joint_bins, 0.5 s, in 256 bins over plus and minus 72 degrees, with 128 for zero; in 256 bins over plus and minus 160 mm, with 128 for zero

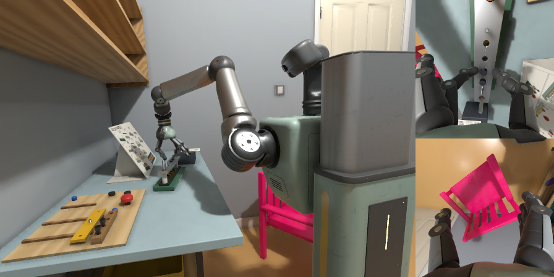R joints -18 141 18 97 -74 46 30, 486 -430 134, 0 0 -100, 0 100 0, 126, tips 0 -75 145, 23 74 147, 0 74 147, -23 74 147. L joints 144 -8 124 99 62 51 76, 483 422 113, -4 -5 -100, 33 94 -6, 24, tips 0 23 145, 23 -92 137, 0 -19 147, -23 -92 137. Torso joints 446. Base. Camera -491 492 338, 95 -26 -15, -27 -96 -6

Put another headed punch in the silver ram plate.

128 128 128 128 128 128 128 255 128 128 128 128 128 128 128 128 128 128 128 128 135 129 107 139 132 134 108 48 128 128 128 128 124 125 128 128 128 128 124 125 128 128 128 128
